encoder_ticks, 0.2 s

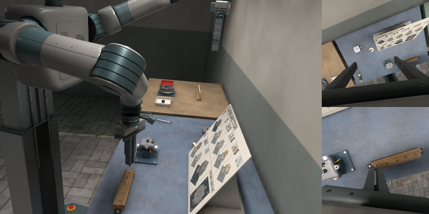R joints 91 20 -126 127 -113 61 -54, 406 -79 73, 0 0 -100, -24 -97 -1, 7. L joints 120 31 -102 81 -66 98 -131, 651 207 501, 0 0 -100, 0 -100 0, 128. Torso joints 819. Base. Camera 743 -910 660, -25 90 -37, 96 29 6
3089,2273,613,3492,766,2745,1439,7,3414,2405,890,2969,1301,3167,554,128,819,0,0,2048

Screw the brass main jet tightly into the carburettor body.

3144,2209,614,3479,831,2714,1211,0,3413,2406,890,2970,1301,3165,554,128,820,0,0,2048
